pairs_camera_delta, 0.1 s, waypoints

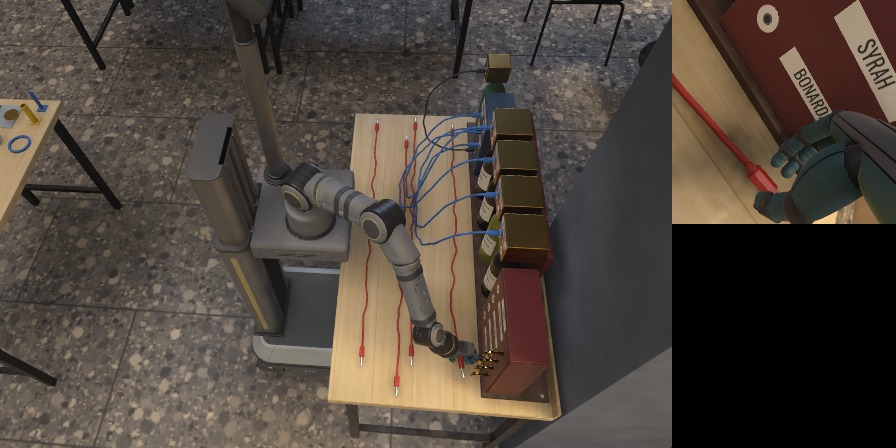R 347 378 1443, 5 64 77, 100 -6 -2, 24, tips 13 21 104, 18 57 105, 3 58 105. Base. Camera 1476, -5 -52 -85

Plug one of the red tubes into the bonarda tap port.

position x=+7 y=+9 z=+18 rotation rx=-0.1 ry=-0.2 rz=-0.3 grip=-1 thumb thumb_x=+0 thumb_y=-1 thumb_z=+0 index index_x=+0 index_y=+0 index_z=+0 middle middle_x=+0 middle_y=+0 middle_z=+0 | base forward=+0 left=+0 turn_left=+0.0
